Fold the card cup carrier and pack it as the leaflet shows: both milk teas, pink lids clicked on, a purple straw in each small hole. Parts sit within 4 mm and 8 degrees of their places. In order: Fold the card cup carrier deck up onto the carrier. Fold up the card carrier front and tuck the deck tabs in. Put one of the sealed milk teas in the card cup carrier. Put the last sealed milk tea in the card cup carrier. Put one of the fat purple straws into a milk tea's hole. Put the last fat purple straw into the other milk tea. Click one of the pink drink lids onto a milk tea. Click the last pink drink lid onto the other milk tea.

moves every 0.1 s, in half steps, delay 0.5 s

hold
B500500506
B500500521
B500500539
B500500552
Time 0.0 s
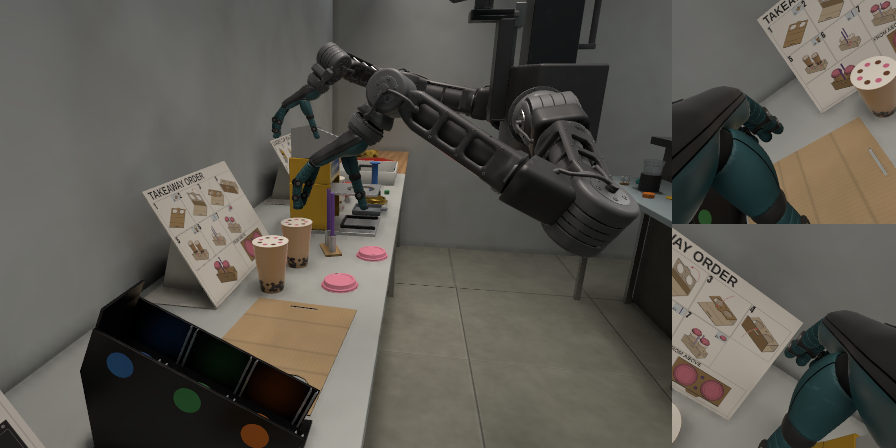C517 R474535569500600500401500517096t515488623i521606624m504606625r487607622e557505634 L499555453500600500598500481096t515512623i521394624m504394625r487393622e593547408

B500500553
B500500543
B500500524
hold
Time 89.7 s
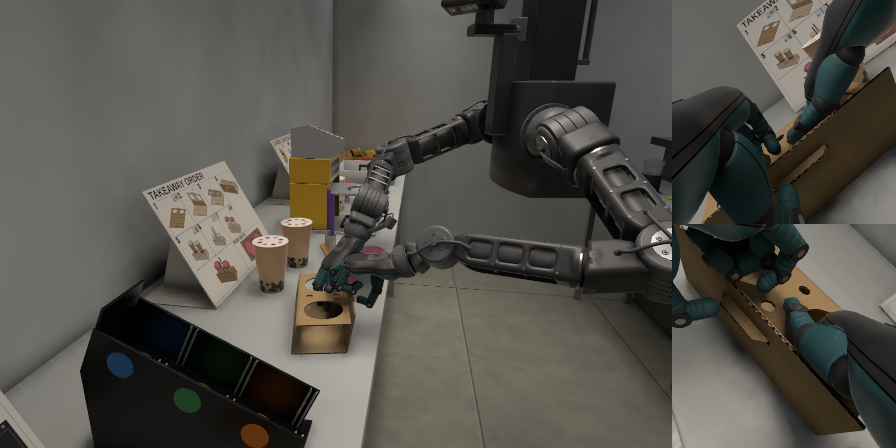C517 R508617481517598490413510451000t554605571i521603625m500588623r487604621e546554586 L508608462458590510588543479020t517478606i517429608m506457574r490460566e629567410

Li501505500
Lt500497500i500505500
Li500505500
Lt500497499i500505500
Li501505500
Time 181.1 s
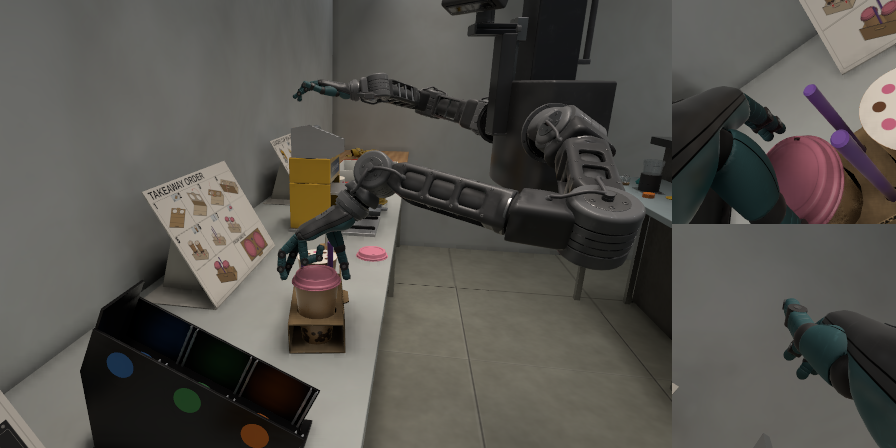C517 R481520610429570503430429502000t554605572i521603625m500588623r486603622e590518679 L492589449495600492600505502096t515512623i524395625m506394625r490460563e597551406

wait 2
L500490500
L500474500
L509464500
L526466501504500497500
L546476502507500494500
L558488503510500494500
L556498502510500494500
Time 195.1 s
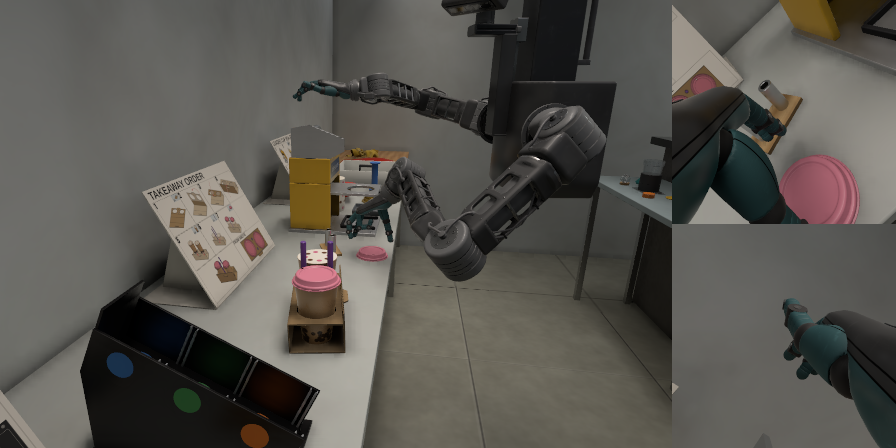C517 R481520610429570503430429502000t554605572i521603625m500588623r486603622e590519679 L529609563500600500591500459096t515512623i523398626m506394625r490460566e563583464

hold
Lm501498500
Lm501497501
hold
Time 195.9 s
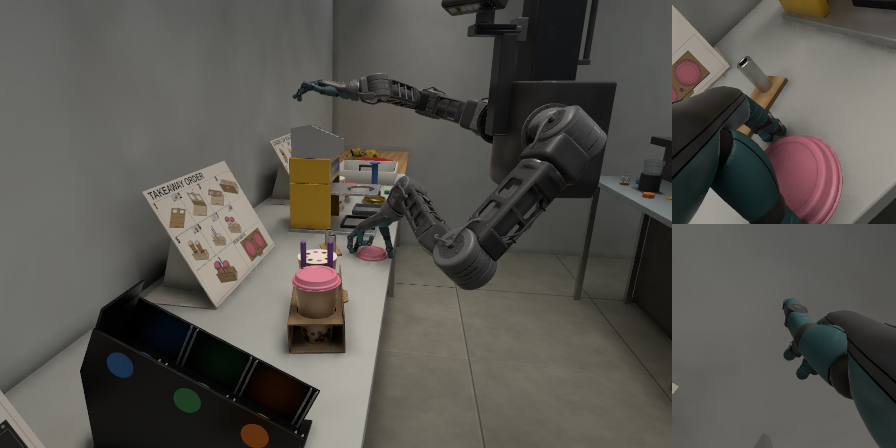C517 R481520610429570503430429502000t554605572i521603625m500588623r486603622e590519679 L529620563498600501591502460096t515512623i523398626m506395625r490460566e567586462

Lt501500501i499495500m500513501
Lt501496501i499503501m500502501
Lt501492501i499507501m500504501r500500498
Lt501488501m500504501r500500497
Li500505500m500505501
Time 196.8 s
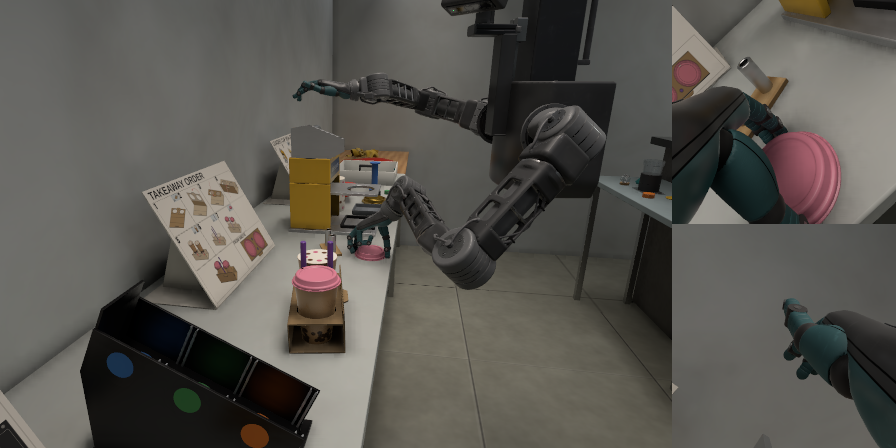C517 R481519611429570503430429502000t554605572i521603625m500588623r486603622e590519679 L529620563498600501591502459089t514504624i524402625m506399625r490460565e566586462

hold
hold
Lt501490501i499507501r500499498
hold
hold
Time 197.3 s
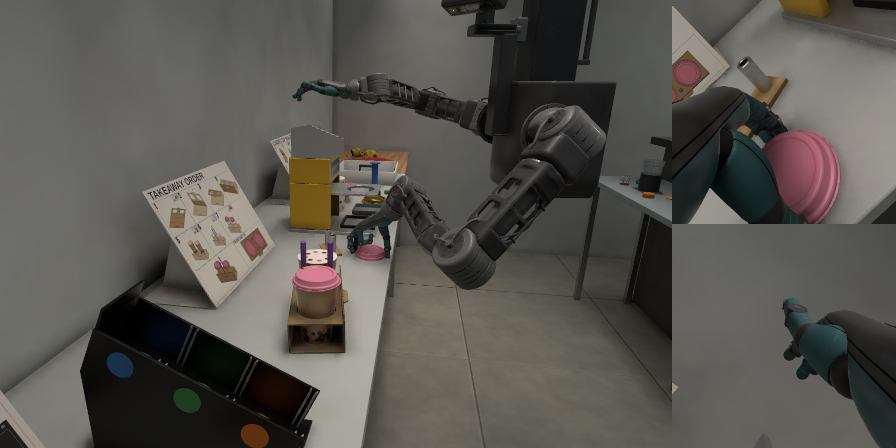C517 R481519611429570503430429502000t554605572i521603625m500588623r486603622e590519679 L529620563498600501591502459089t514504624i524401625m506399625r490460560e566586462

Lr500499499
L504498495e494492499
L503480495
L491462476499496497500
L475450450499492497500
L460446421498488499500
L450440404500486500500
L447436393500484500500e500460425
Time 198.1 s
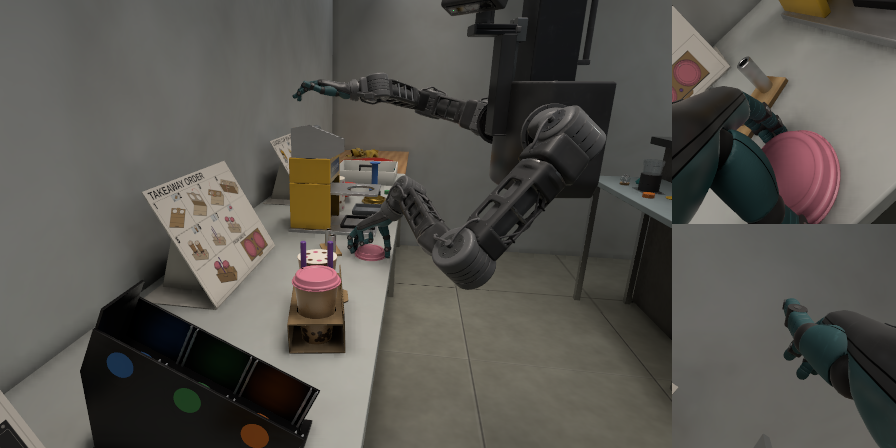C517 R481519611429570503430429502000t554605572i521603625m500588623r486603622e590519679 L529620563499600501591501459088t515503624i524401625m506400625r490458557e566586462

L445434392500484500500e502456426
L445434392500484500500e506456430
L445436392500484500500e511458434
L446436390500484500500e513456440
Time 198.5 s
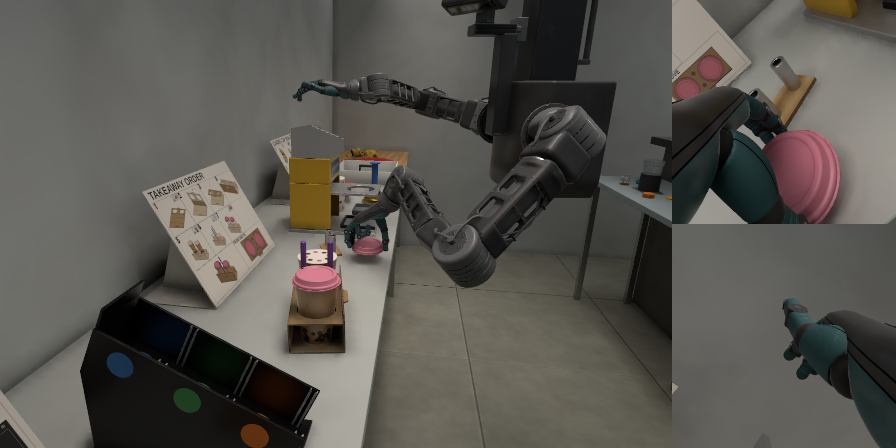C517 R481519611429570503430429502000t554605572i521603625m500588623r486603622e590519679 L525611554500600500593500464088t515504624i524402625m506400625r490458557e565582456

L446434390500484500500t499490501i499507501m501504500r500499500e515456445
L446434390500482500500e515456450
L445434392500482500500e512456455
L446436395500484500500e512458461
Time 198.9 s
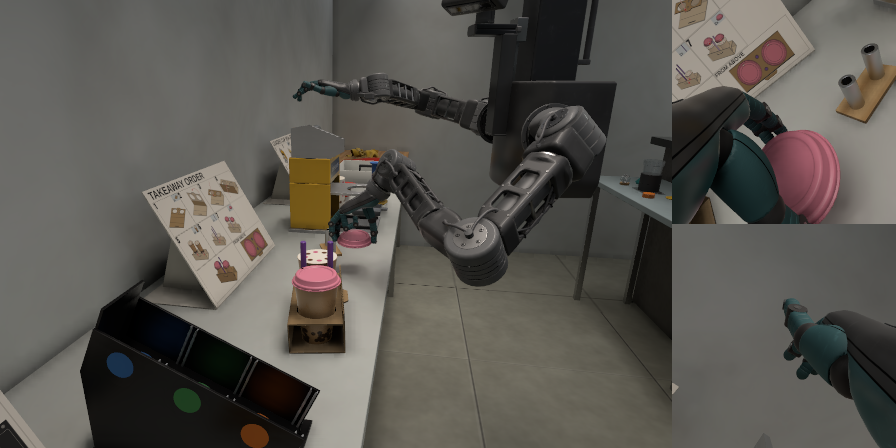C517 R481519610429570503430429502000t554605572i521603625m500588623r486603622e590519679 L514598532500600500597500475088t515504624i524402625m506400625r490458557e566574441

L448438398498486499500e509458467
L454446410498486499500
L463456425500488500500
L473468445500492500500
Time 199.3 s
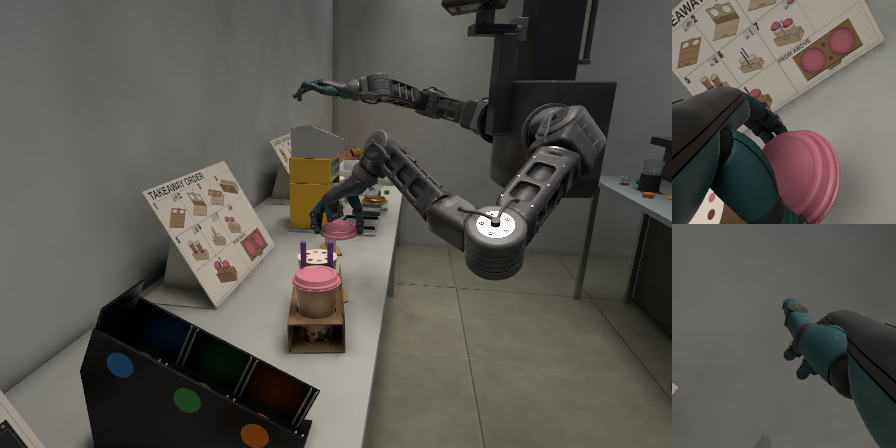C517 R481519610429570503430429502000t554605572i521603625m500588623r486603622e590519679 L503585509500600500599500486088t514504624i524402625m507400625r490457557e569565429

L480478462499494502500t502490501m500504500
L490488480
hold
hold
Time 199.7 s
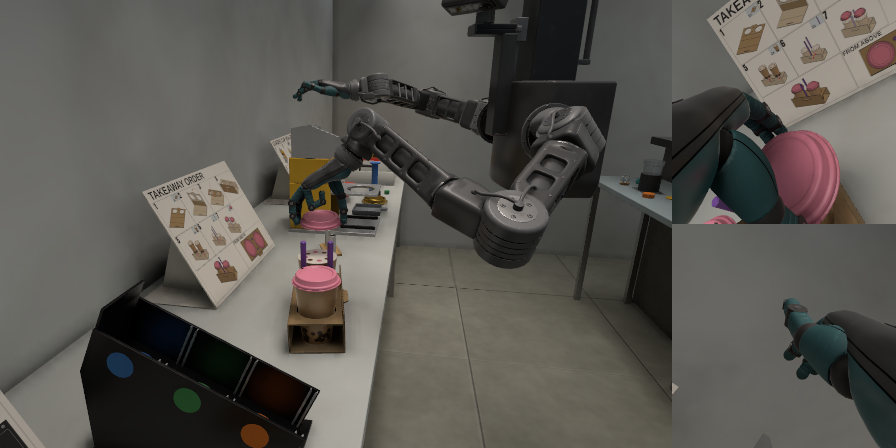C517 R481519610429570503430429502000t554605572i521603625m500588623r486603622e590519679 L492572489500600500600500497088t514504624i524402625m507400625r490457557e571557422

hold
L506516501493500501500
L513534500483500503500
L518554500480500506500
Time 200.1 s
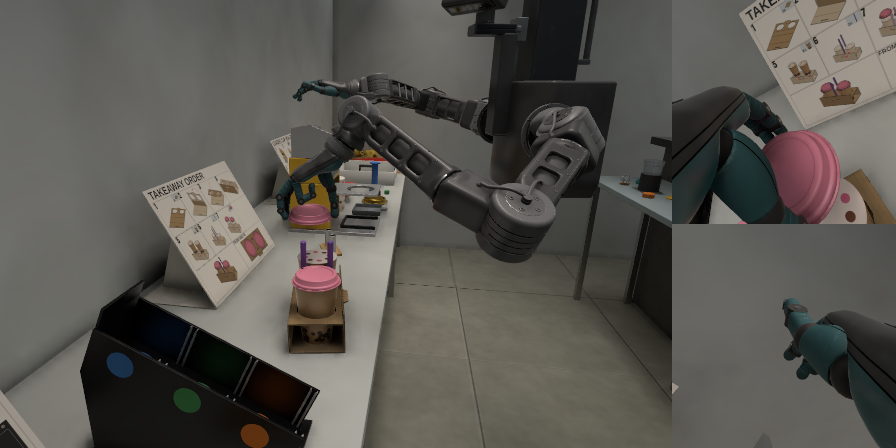C517 R481519610429570503430429502000t554605572i521603625m500588623r486603622e590519679 L488567480500600500600500502088t515504624i524402625m507401625r490457557e572554420

L517562501480500504500
L511566501488500503500
L504560502
L501546498
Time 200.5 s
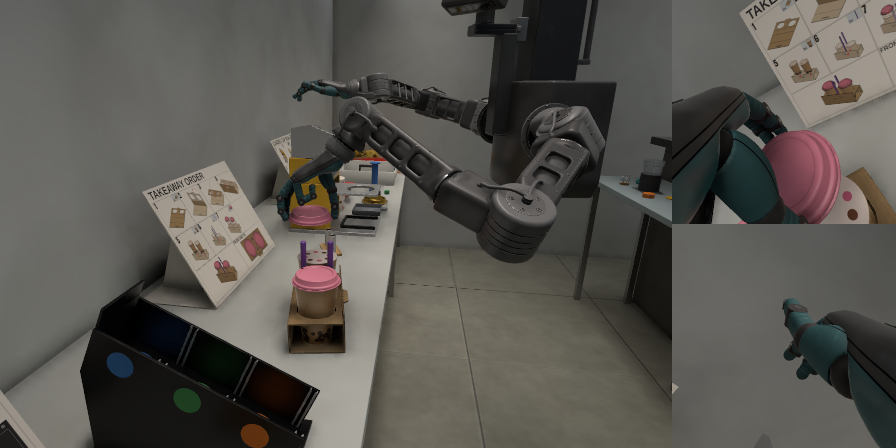C517 R481519610429570503430429502000t554605572i521603625m500588623r486603622e590519679 L488569480499600497600501501088t515504624i524402625m507401625r490457557e572554420

L500532500t499490501m500503500
L500524500
L500520500
hold
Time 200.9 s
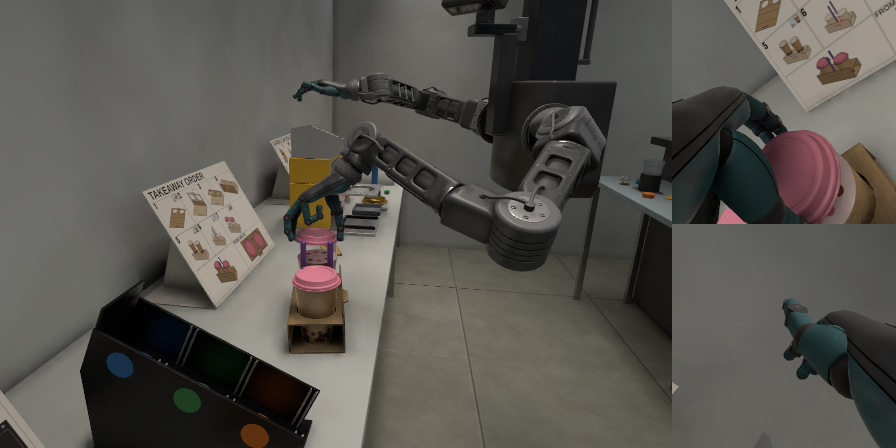C517 R481519611429570503430429502000t554605572i521603625m500588623r486603622e590519679 L491581479496599485600504501088t515504624i524402625m507401625r490457557e575557419

hold
L498500499
hold
Lt501493501i499505501m500503500
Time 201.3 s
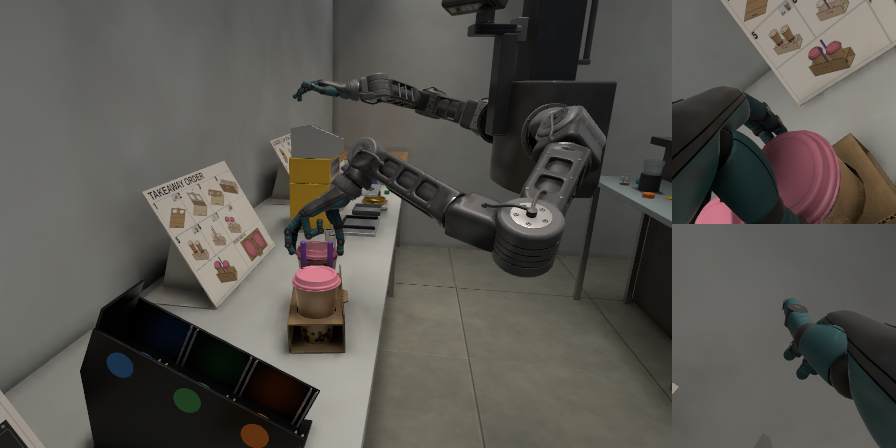C517 R481519610429570503430429502000t554605572i521603625m500588623r486603622e590519679 L491588479496599486600504501088t514504624i524402625m506400625r490457557e577560419

Lt500497500i500502500m500501500
Lt500501500i500499500m500499500
Lt500503500i500497500m500497500
Lt500506500i500495500m500495500
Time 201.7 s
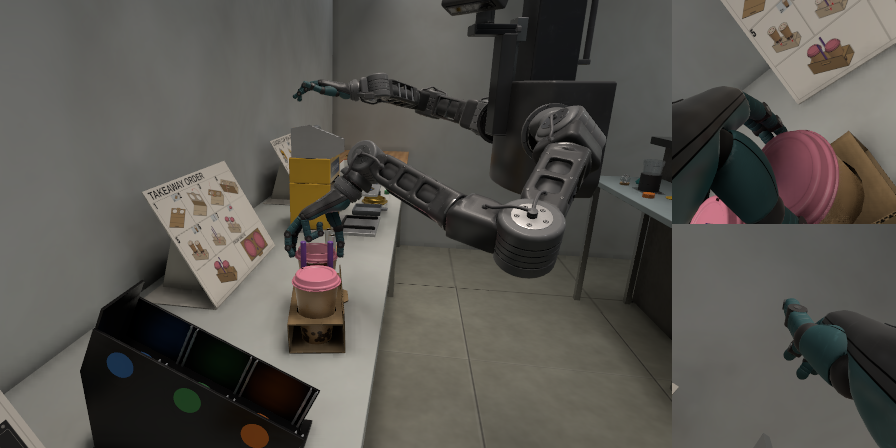C517 R481519610429570503430429502000t554605572i521603625m500588623r486603622e590519679 L491589479496599486600504501088t514504624i524402625m506400625r490457557e577560419

Lt501509499i500493499m500494500r500502504
Lt501506499i500495499m500496500r500502506
Lt501502499i500498500r500502507
Lt501500500r500501505
hold
Lr500500502
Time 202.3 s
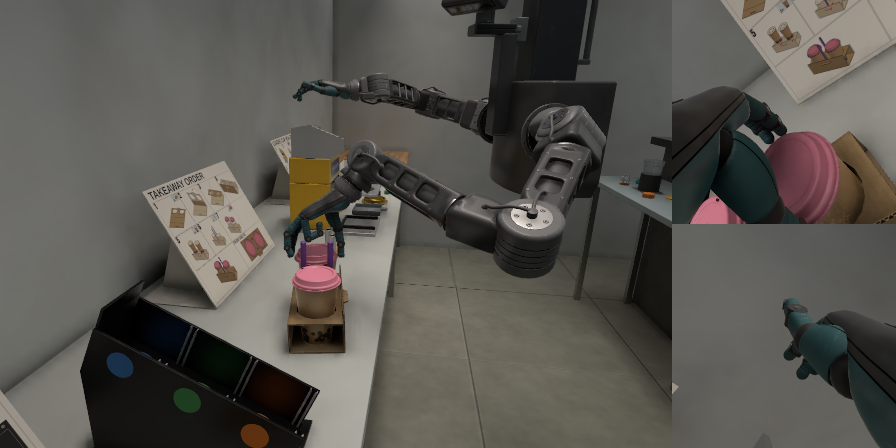C517 R481520610429570503430429502000t554605572i521603625m500588623r486603622e590519679 L491589479496599486600504501095t514508624i524398625m506397625r490457557e577560419

hold
Lt500499500
hold
hold
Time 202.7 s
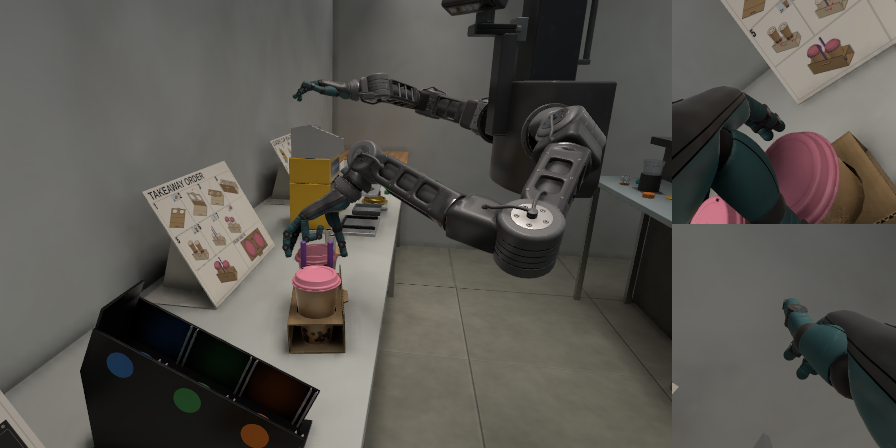C517 R481520610429570503430429502000t554605572i521603625m500588623r486603622e590519679 L491589479496599486600504501096t515513623i524393624m506394625r490460564e577560419

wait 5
L500498500
L500482500
L504464502501498498500
L517462506505490498500
L534472512510480498500
L550486515514474498500
L556494518516470499500e511500492
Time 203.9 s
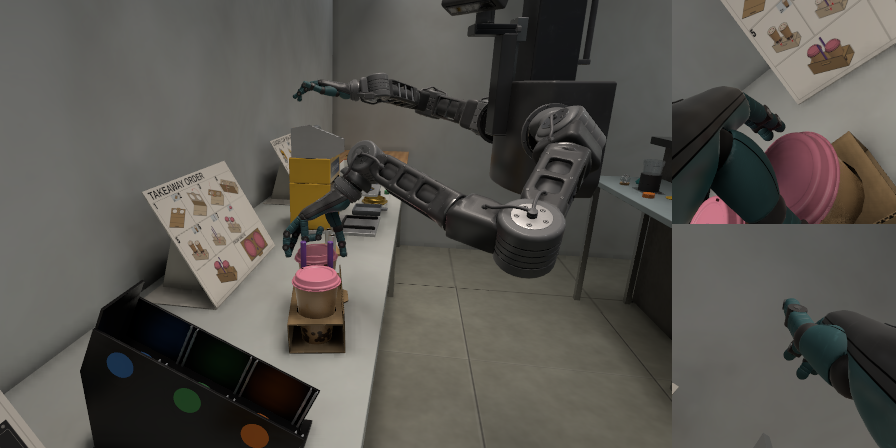C517 R481520610429570503430429502000t554605572i521603625m500588623r486603622e590519679 L491589479496599486600504501096t515512623i524394624m506394625r490460566e577560419

L549500514514474498500e512504494
L535500510512480499500e508506497
L519502507
L507500503503496499500
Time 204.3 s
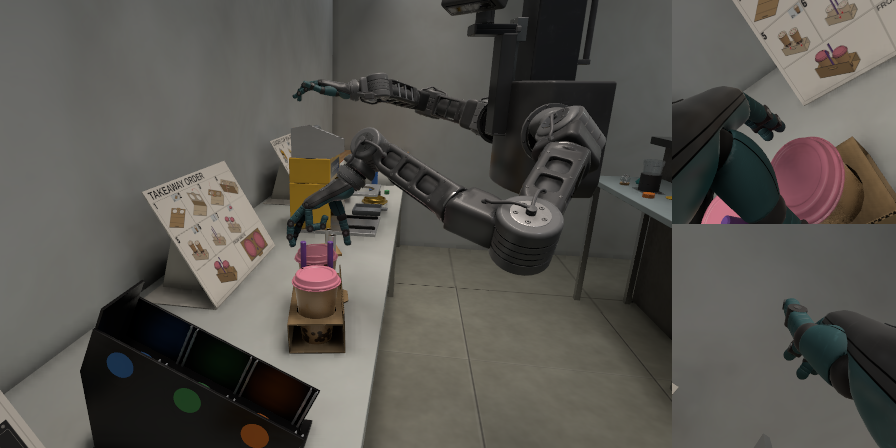C517 R481519610429570503430429502000t554605572i521603625m500588623r486603622e590519679 L495582480498599489600503508096t515512623i524394624m506394625r490460566e576559419

L500498500
hold
hold
hold
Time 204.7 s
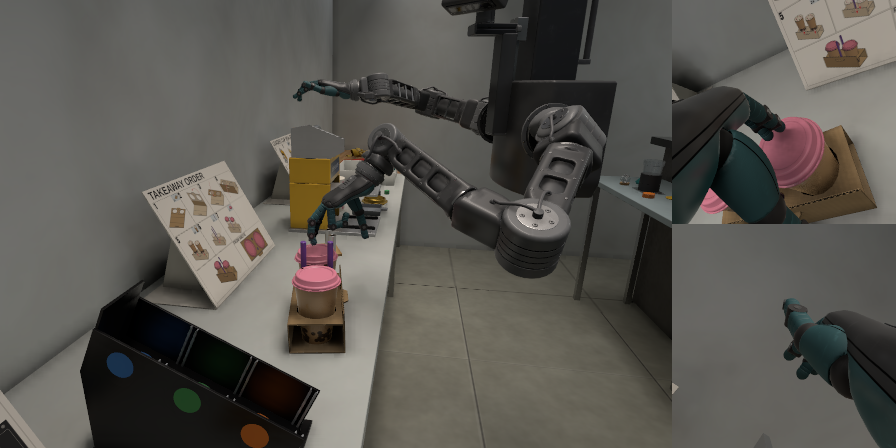C517 R481519610429570503430429502000t554605572i521603625m500588623r486603622e590519679 L504581484500600499597500526096t515512623i524394624m506394625r490460566e579560418

hold
hold
hold
hold
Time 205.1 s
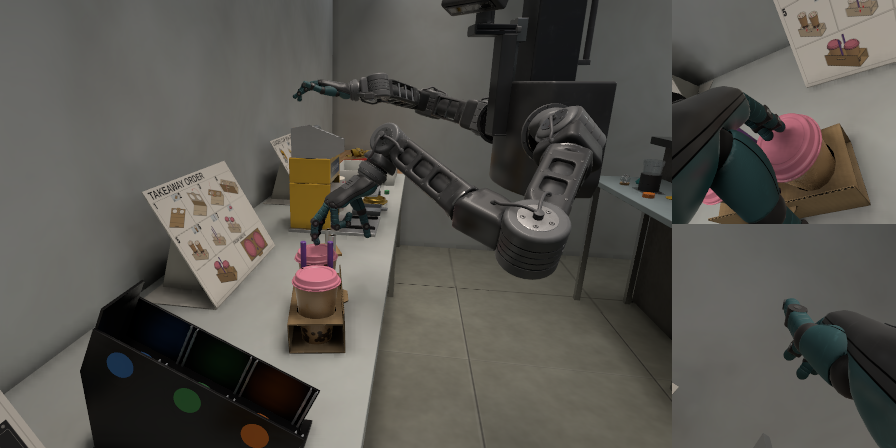C517 R481519610429570503430429502000t554605572i521603625m500588623r486603622e590519679 L505581484500600500596500528096t515512623i524394624m506394625r490460566e579560418

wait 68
L500510500
L497518501
L497518501
L497512501
L500506500
hold
hold
hold
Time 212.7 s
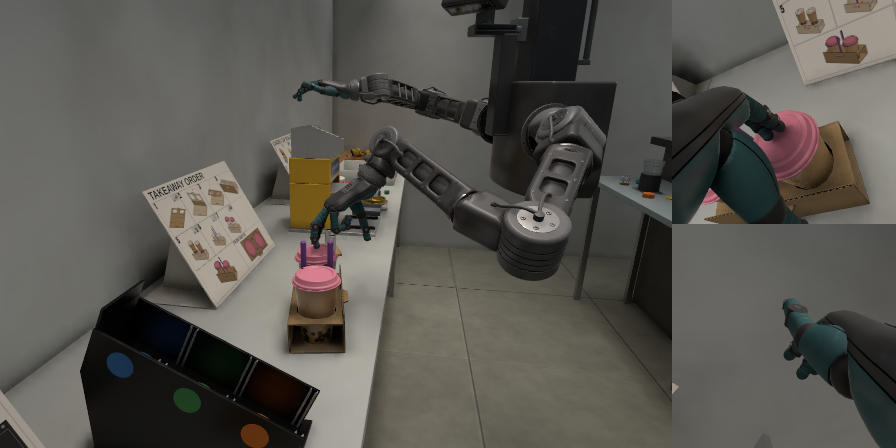C517 R481520610429570503430429502000t554605572i521603625m500588623r486603622e590519679 L505584484500600500596499527096t515512623i524394624m506394625r490460566e579561418

L502504501
L506504501
L508504502m500500501
L508504502
Lm500502501
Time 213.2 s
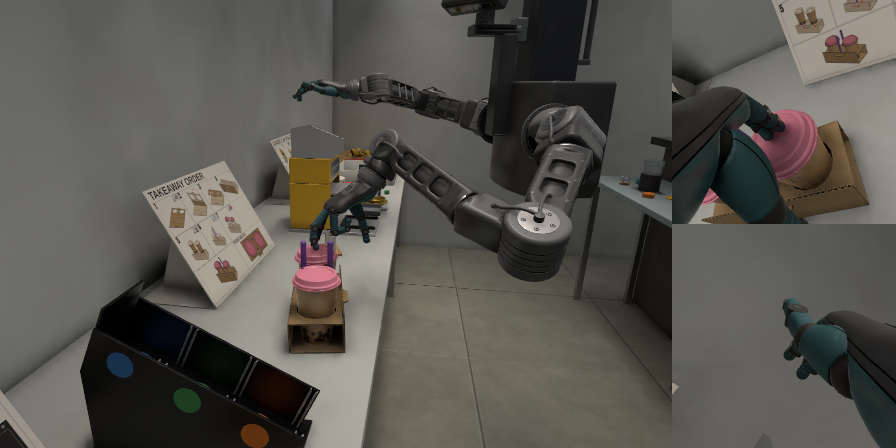C517 R481520610429570503430429502000t554605572i521603625m500588623r486603622e590519679 L505584484500600500596500527096t515512623i524394624m506393625r490460566e579561418

Lm500504501
hold
Lm499505501
hold
hold
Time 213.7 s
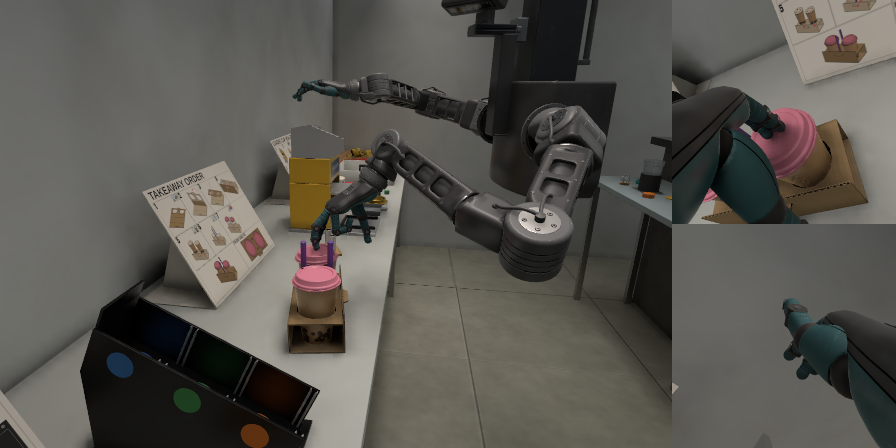C517 R481520610429570503430429502000t554605572i521603625m500588623r486603622e590519679 L506584484499600500596501527096t515512623i524394624m507391625r490460566e580561418

hold
Lm500503500
hold
hold
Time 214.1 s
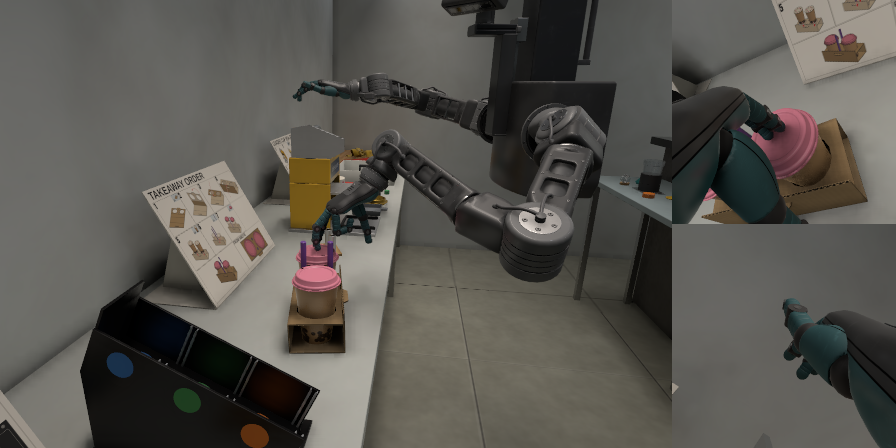C517 R481519610429570503430429502000t554605572i521603625m500588623r486603622e590519679 L506585484500600500596500527096t515512623i524394624m506393625r490460566e580561418

Lm500503501
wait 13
Lm501503501
hold
hold
hold
hold
hold
Lm500503500
L502508501
L504516502
L507522503
L510530502
L513536502500500496500m500503502
L514542502
L515548501m500505503
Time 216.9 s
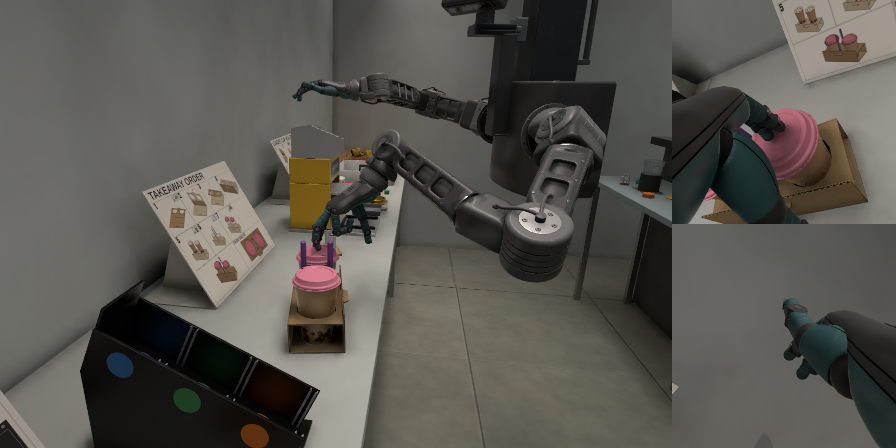C517 R481519610429570503430429502000t554605572i521603625m500588623r486603622e590519679 L506585484499600500596501528096t515512623i524394624m507394625r490460566e580561418

L515552501m500506504
L515554501i499502501m499507506
Li499503501m499508506
Lm499510507
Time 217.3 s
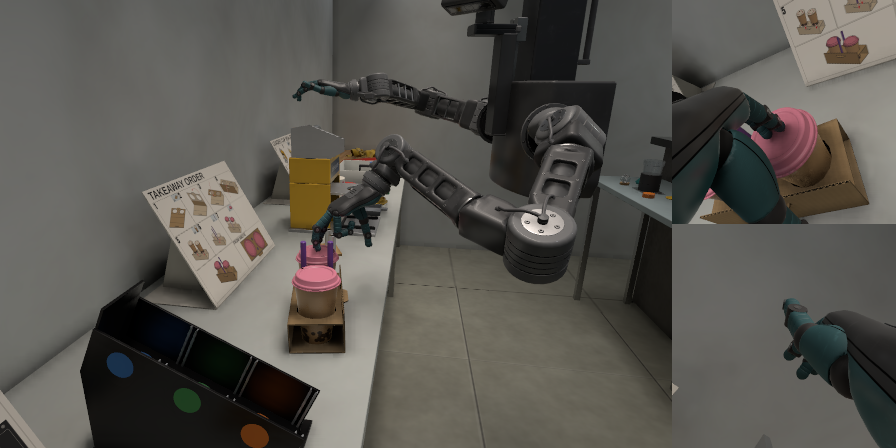C517 R481519610429570503430429503000t554605572i521603625m500588623r486603622e590519679 L506586484495600499596505528096t515512623i524393624m507392623r490460566e581562417

Li500505502m499512507
Lm499513507
Lm499515506
Li500504501m499516506
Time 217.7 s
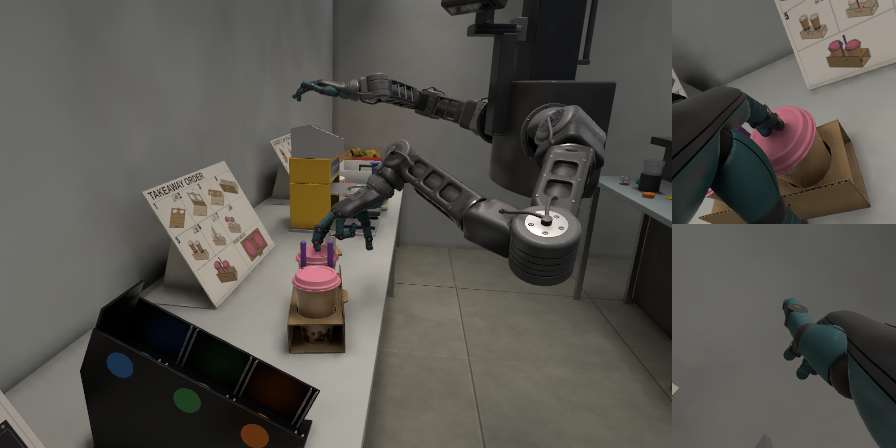C517 R481519610429570503430429503000t554605572i521603625m500588623r486603622e590519679 L507587484490599498596510528096t515512623i524391623m507389622r490460566e583562417

Lm499518506
L511548501m499518506
L508536502i500503501m499519506
L504524500m499519506
L500510500m499520505
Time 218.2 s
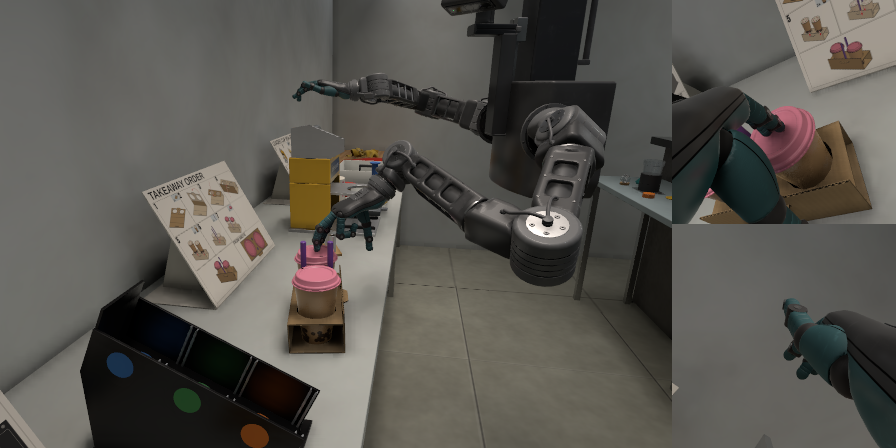C517 R481520610429570503430429503000t554605572i521603625m500588623r486603622e590519679 L507587484489599497595512528096t515512623i524393624m507388624r490460566e584562416

L497498501i500499500
L497486501i500497499m499518503
L499472502
L501450503m500509500
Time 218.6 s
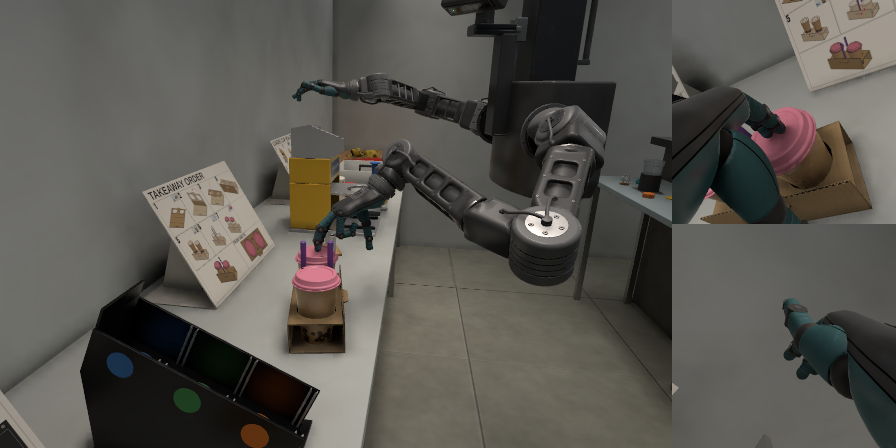C517 R481520610429570503430429503000t554605572i521603625m500588623r486603622e590519679 L507587485490599497596511527096t515512623i524396625m506390625r490460566e583562416

L500428500m500491497e473472505
L509418495m501486496e478468501
L522418491501500498500m501486496
L538434485e503468484
